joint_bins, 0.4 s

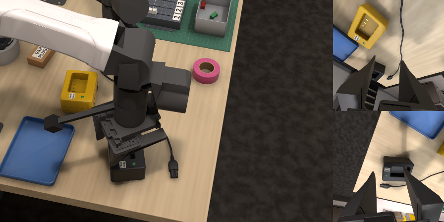R joints 4 13 92 77 85 -34, 346 -289 112, -5 8 -100, -61 79 9, 58. L joints 55 33 62 72 86 2, 293 -60 118, 7 -24 -97, 81 59 -8, 52. Camera 516 -834 923, -8 63 -77, 98 19 6

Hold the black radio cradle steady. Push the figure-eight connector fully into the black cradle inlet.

138 149 103 133 122 81 187 135 119 154 95 127 56 160
